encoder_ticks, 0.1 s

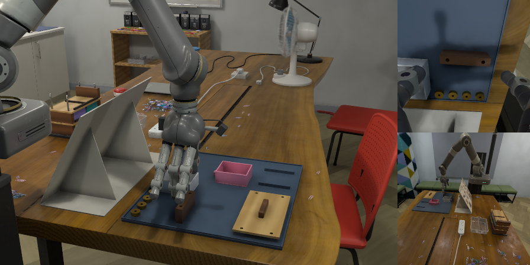R joints 37 38 -43 121 30 45 58, 190 -433 107, 0 1 -100, -100 -2 0, 116, tips 0 -71 176, 30 124 157, 0 68 178, -30 125 157. Torso joints 751. Base. Camera -765 -787 609, 89 30 -35, 32 -95 0
2469,2475,1562,3420,2393,2558,2711,116,0,-71,176,30,124,157,0,68,178,-30,125,157,751,0,0,2048

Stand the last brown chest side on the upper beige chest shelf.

2482,2491,1574,3420,2418,2536,2705,116,0,-71,176,30,124,158,0,69,178,-30,124,157,751,0,0,2048
